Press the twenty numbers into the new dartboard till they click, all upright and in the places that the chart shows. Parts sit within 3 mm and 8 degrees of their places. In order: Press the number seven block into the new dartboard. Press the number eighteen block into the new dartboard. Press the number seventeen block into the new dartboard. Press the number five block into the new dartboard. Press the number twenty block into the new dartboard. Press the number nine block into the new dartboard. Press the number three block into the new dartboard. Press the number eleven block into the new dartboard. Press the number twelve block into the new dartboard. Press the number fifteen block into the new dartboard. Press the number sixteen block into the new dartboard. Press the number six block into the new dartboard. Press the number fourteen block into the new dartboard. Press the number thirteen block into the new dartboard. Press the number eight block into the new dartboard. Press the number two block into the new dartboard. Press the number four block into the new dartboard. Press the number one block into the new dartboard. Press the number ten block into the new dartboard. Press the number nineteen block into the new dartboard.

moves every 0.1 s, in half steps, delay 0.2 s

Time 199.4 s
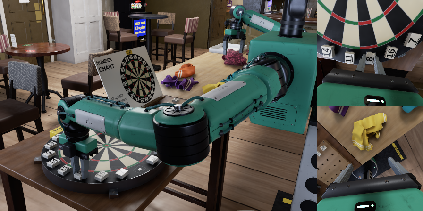C521 R604572646499600500586501550110e693552642 L444627434499600500586501450025e515559372

hold
hold
hold
hold
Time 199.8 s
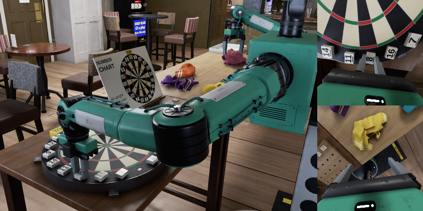C521 R604572646500600500586500550110e693552642 L444627434499600500586501450025e516559371

L502498502
L502496502
hold
hold
L504500500
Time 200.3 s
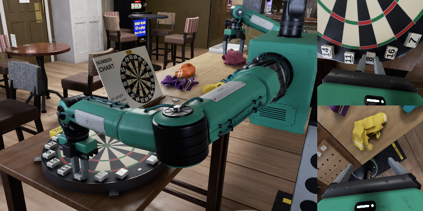C521 R604572645500600500586500550110e693552642 L444627434499600500586501450025e516559371

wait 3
L504500500500500500521
hold
hold
L502500500
hold
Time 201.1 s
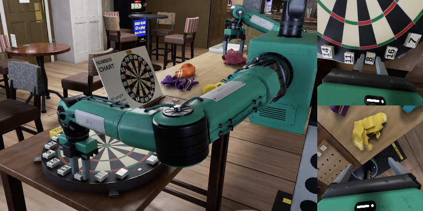C521 R604572646500600500586500550110e693552642 L445627434499600500586501450046e516559371

L500482498
L502460500
L510452520500494500500
L520464546500486500500
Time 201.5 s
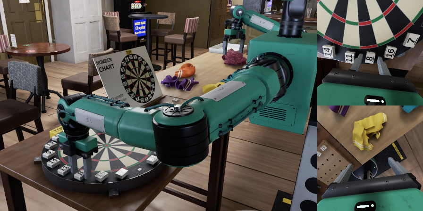C521 R604572646500600500586500550110e693552642 L444623434499600500586501450046e516559371

L530478574500476500500
L538488592500468500500
L542494602500464500500
L542498604500462500500
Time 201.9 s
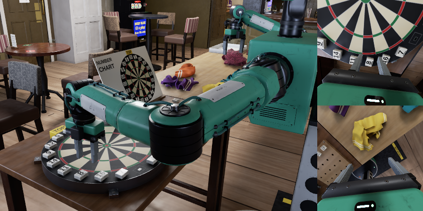C521 R604572646500600500586500550110e693552642 L450617448500600500593500464046e512560375

L544500604500462498500e440524570
L544500604500462498500e440522576
L542500604500460500500
L542502604500460500500
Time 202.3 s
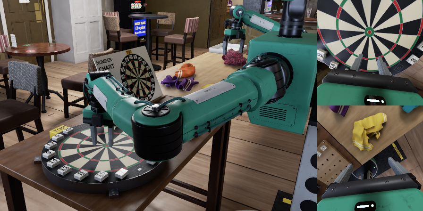C521 R604572646500600500586500550110e693552642 L458617470500600500600500490046e502564386

L544502602500462500500
L544500604502462500500
L544500604502462500500e454522598
L542502604500462500500e456518606
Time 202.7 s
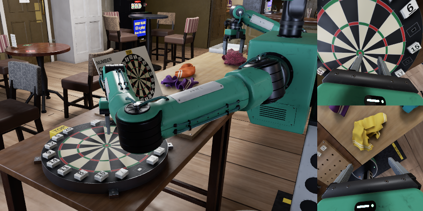C521 R604572646500600500586500550110e694552642 L466617491500600499598500518046e493569401

L542502602500462500500
L542500604500460500500
L544500604502460500500
L544500604502462500500
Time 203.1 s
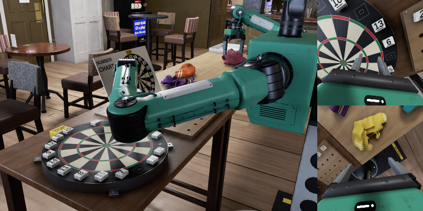C521 R604572646500600500586500550110e694552642 L475617514500600499589500545046e485572421

L542500602502462500500
L542500602500462500500e492512616
L542504600500462500500e498510616
L540510596500462502500e504510608
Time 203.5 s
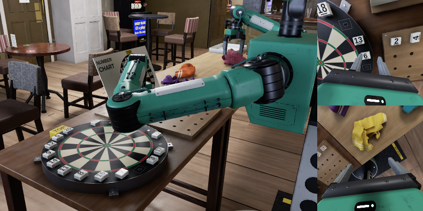C521 R604572646500600500586500550110e694552642 L483617536501600499574500567046e482575443

L534520580502468502500
L526526560502476500500
L514530532502486500500
L506528510
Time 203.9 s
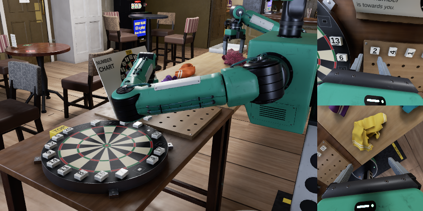C521 R604572646500600500586500550110e694552642 L490620553500600499557501582046e483577461

L502520498
L502512496
hold
hold
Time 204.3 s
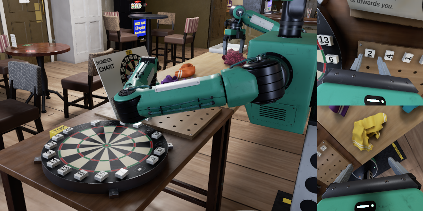C521 R604572646500600500586500550110e693552642 L491625555500600500555500584046e484580462

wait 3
L500500496
L500500494
hold
hold
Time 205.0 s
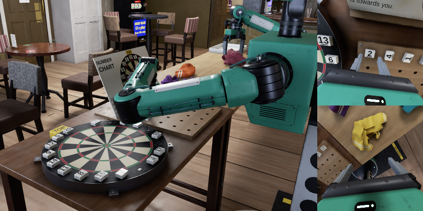C521 R604572646500600500586500550110e694552642 L491625555500600500555500584046e484580462

hold
L498516498
L496532498
L498536496
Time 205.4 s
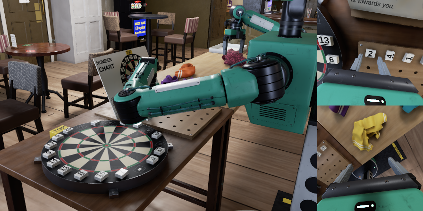C521 R604572646500600500586500550110e694552642 L490625554500600500555500584046e484580462

L502526496502498500500
L502516496
L502510498
hold
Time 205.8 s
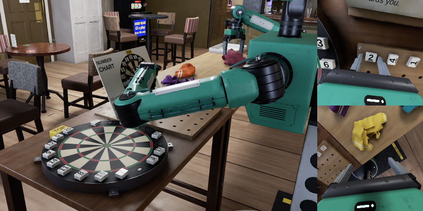C521 R604572646500600500586500550110e694552642 L490631554500600500554500584046e485583461

hold
L500500498500500500460
L500500498500500500460
L502502498500500500466
